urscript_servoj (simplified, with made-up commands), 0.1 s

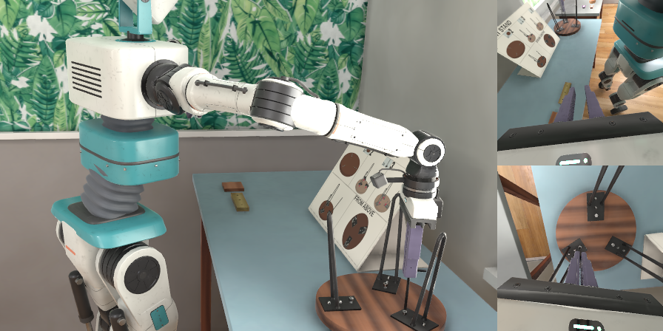R joints 26 95 -47 65 -77 73 -166, 299 -712 132, 0 0 -100, 70 72 0, 4. L joints 79 73 -74 107 130 -79 111, 387 204 288, -13 -70 -71, -98 18 0, 24. Torso joints 394. Base. Camera -637 -1308 666, 61 74 -29, 77 -63 3
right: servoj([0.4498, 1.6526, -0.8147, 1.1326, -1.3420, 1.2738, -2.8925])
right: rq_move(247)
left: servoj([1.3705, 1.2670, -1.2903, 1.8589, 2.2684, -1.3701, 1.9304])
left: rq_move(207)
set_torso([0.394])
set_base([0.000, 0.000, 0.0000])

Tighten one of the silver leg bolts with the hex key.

right: servoj([0.4445, 1.6442, -0.8204, 1.1277, -1.3423, 1.2614, -2.8926])
right: rq_move(254)
set_base([0.000, 0.000, 0.0002])
